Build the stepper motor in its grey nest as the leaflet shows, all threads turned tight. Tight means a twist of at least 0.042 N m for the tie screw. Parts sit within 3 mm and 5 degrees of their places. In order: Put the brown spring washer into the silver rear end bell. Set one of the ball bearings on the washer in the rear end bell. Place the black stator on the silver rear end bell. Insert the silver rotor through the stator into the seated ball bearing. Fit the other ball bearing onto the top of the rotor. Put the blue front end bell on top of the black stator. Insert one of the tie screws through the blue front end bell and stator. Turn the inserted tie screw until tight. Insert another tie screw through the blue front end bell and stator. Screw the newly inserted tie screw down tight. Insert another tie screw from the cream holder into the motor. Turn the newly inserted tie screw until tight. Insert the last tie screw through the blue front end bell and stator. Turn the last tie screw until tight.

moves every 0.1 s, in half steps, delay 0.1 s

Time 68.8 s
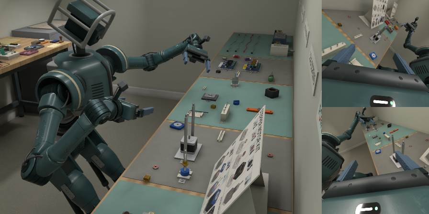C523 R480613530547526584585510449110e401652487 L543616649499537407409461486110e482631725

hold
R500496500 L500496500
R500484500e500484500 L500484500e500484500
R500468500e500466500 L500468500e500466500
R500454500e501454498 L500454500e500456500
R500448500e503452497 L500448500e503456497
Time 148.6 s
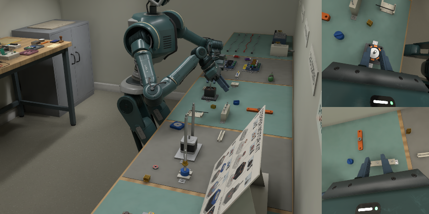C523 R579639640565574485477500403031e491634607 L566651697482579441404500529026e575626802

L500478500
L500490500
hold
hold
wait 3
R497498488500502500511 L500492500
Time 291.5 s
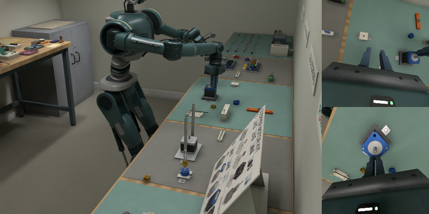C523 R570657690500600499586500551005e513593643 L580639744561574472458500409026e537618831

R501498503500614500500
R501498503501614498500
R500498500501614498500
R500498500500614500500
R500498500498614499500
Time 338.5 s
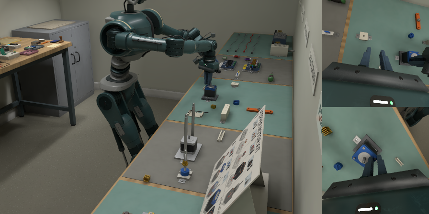C523 R563657703501600500436501577012e515590647 L580639744561574472458501409026e537618831

hold
hold
R500500500
R500500500500508500500
R500500500500546500500
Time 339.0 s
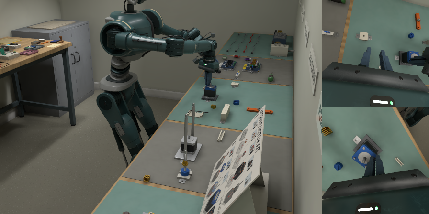C523 R563657703501600500436501577005e515590647 L580639744561574472458501409026e537618831

R500500500500588500500
R500500500500610500500
R500500500500614500500
R500500500500614500500
R500500500500614500500
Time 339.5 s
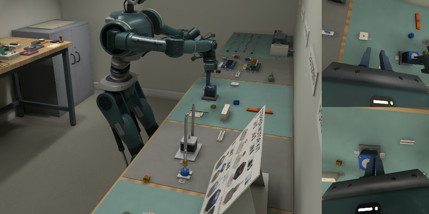C523 R563657703500600500514500599005e515590647 L580639744561574472458501409026e537618831

R500500500500614500500
R500500500500614500500e500494500
R500500500500614500500
R500500500500614500500
R500500500500614500500
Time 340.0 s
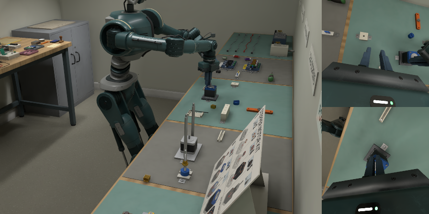C523 R563657703500600500592500538005e515590647 L580639744561574472458500409026e537618831

R500500500500614500500
R500500500500614500500
R500500500500614500500
R500500500500614500500
R500500500500614500500
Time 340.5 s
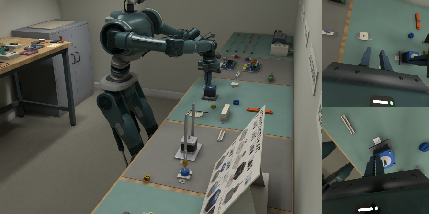C523 R563657703501600500580499440005e515590647 L580639744561574472458500409026e536618831

R500500500500614500500
R500500500500614500500e503492503
R500500500500614500500
R500500500500616500500
R500500500500616500500
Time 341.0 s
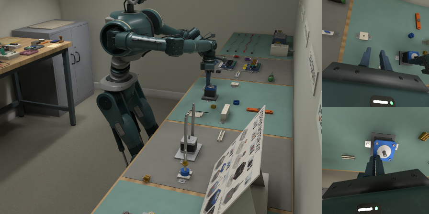C523 R563657703501600500489500401005e515589647 L580639744561574472458501409026e537618831

R500500500500614500500
R500500500500614500500
R500500500500614500500
R500500500500614500500
R500500500500614500500
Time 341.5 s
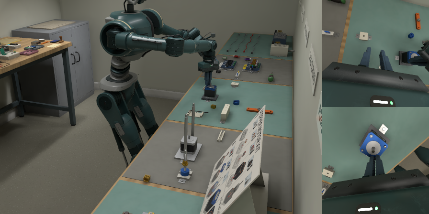C523 R563657703501600500409501459005e515589647 L580639744561574472458501409026e537618831

R500500500500614500500
R500498500500606500500
R500498500500568500500
R500498500500526500510
R500498500500504500508
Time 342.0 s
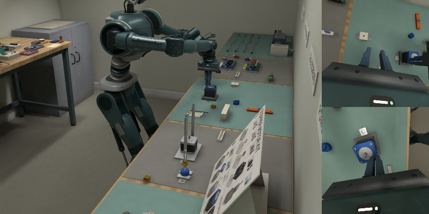C523 R563657703501600499408501539005e515590647 L580639744561574472458500409026e537618831

R500500500
hold
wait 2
R500498500
R500498500500494500500
R500498500500454500500
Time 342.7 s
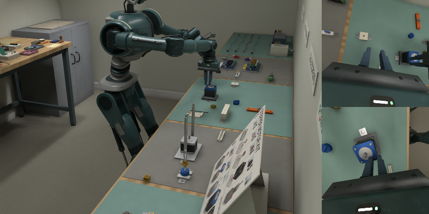C523 R563657703501600499408501539013e515589647 L580639744561574472458500409026e537618831

R500498500500412500500
R500500500500390500500
R500500500500386500500
R500500500500386500500
R500500500500386500500
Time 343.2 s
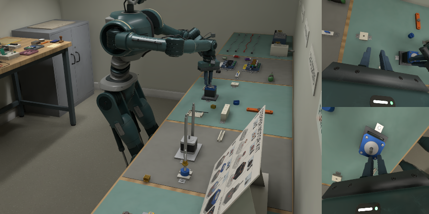C523 R563657703501600500409501458013e515590647 L580639744561574472458500409026e537618831

R500500500500386500500
R500500500500386500500
R500500500500386500500
R500500500500386500500
R500500500500386500500
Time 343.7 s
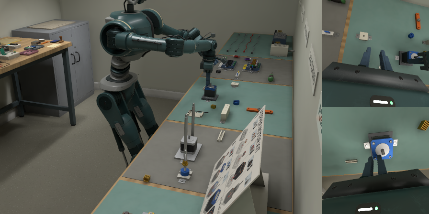C523 R563657703501600500490500401013e515590647 L580639744561574472458501409026e537618831

R500500500500386500500
R500500500500384500500
R500500500500386500500
R500500500500386500500
R500500500500386500500
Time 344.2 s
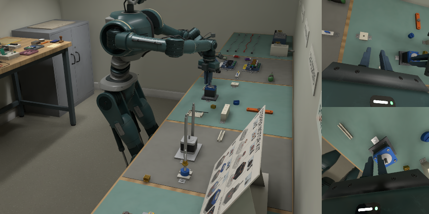C523 R563656703501600500581499441013e515590647 L580639744561574472458501409026e537618831

R500500500500386500500
R500500500500384500500
R500500500500386500500
R500500500500386500500
R500500500500386500500
